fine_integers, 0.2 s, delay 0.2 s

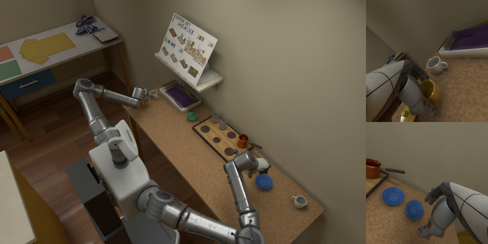R 626 -332 162, 5 -1 -100, 97 -26 5, 69, tips 12 8 134, 26 93 136, 7 93 135, -11 43 71. L 520 621 36, 6 9 -99, -57 -82 -11, 73, tips 11 -6 134, 26 -96 136, 7 -96 135, -11 -44 71. Base. Camera -116 -690 1360, 40 54 -74, 79 -61 -1
62555,-33160,16215,24613,18906,440,6883,1163,812,13390,2573,9310,13567,730,9320,13532,-1079,4342,7088,51972,62113,3594,-29015,9091,-524,7344,1125,-598,13430,2551,-9571,13584,691,-9554,13544,-1074,-4353,7115,0,0,0

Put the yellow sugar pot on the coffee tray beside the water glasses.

62553,-33159,16220,24616,18908,449,6911,1188,777,13392,2572,9258,13567,728,9334,13535,-1125,4403,7022,52049,62032,3588,-29015,9091,-527,6890,1125,-798,13430,2551,-9371,13584,691,-9104,13544,-1075,-4342,7089,9,-18,0
